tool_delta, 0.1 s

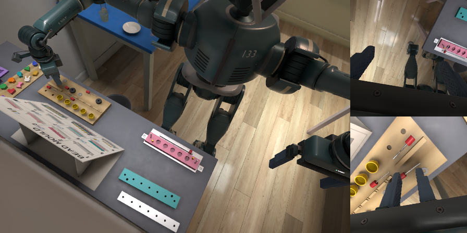R -401 703 540, 0 100 0, -48 0 88, 25. L 337 414 109, 1 100 0, -94 1 35, 110. Base. Camera 773, 11 86 49, 99 -13 0

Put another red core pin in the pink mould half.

R496495501500500533500 L500500500 B500500500
